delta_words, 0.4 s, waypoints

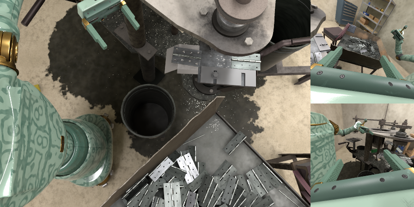R -101 574 -142, -13 7 99, 95 -29 15, 110. L -107 583 329, 59 21 -78, -76 -19 -63, 103. Camera 1743, -1 98 22, 100 1 0

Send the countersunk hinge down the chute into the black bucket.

R left 31 up 12 near 56 tipaway 0 L right 58 down 57 near 40 ccw 3 tipright 2 close 4
